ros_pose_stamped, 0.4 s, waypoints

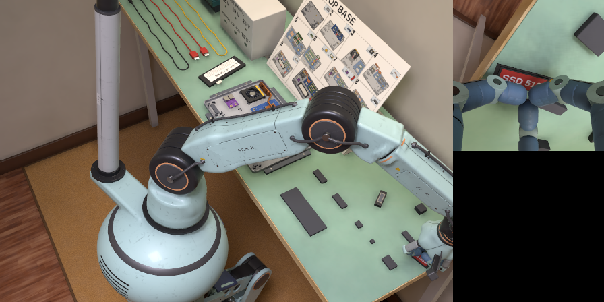R 268 -495 17, 7 23 -97, 13 96 24, 4, tips 0 -10 133, 8 5 132, -8 5 132. Base. Camera -512 -629 1199, 44 45 -78, 71 -70 0
pose: {position: {x: 0.2682, y: -0.4948, z: 0.0166}, orientation: {x: 0.070, y: 0.990, z: 0.118, w: 0.029}}
gripper: {position: 0.0037}
thumb: {thumb_x: 0.0000, thumb_y: -0.0104, thumb_z: 0.1328}
index: {index_x: 0.0082, index_y: 0.0045, index_z: 0.1321}
middle: {middle_x: -0.0085, middle_y: 0.0047, middle_z: 0.1323}
base: {forward: 0.0000, left: 0.0000, turn_left: 0.000}

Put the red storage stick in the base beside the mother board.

pose: {position: {x: 0.2662, y: -0.5065, z: 0.0224}, orientation: {x: 0.036, y: 0.998, z: 0.046, w: 0.016}}
gripper: {position: 0.0332}
thumb: {thumb_x: 0.0000, thumb_y: -0.0244, thumb_z: 0.1328}
index: {index_x: 0.0212, index_y: 0.0125, index_z: 0.1321}
middle: {middle_x: -0.0215, middle_y: 0.0127, middle_z: 0.1323}
base: {forward: -0.0002, left: -0.0006, turn_left: 0.000}
